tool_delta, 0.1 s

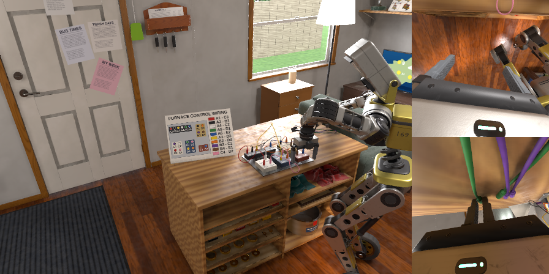R 673 972 2001, -76 64 8, -11 0 -99, 11. L 459 820 1328, 0 100 0, 97 0 26, 110. Base. Camera 990, -2 45 89, 100 5 0

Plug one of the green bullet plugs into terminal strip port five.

R500500500500500500489 B500500500
